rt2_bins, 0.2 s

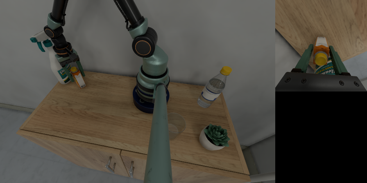R 382 -21 67, 0 0 -100, 60 80 0, 49. Camera -6 384 503, 12 -64 -76, -98 -18 0

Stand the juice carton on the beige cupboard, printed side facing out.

0 128 128 128 128 128 128 108
